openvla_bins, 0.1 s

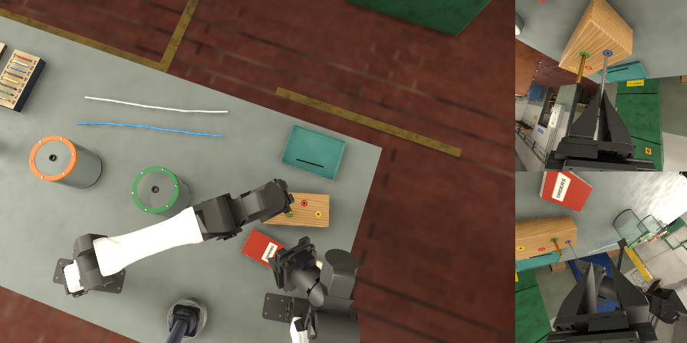R 44 198 758, -53 -42 74, -85 32 -42, 29. L 46 75 856, 62 -15 77, -43 -89 17, 5. Camera 997, 0 -19 -98

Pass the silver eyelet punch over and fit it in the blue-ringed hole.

128 128 128 128 128 128 97 128 128 129 128 129 128 0
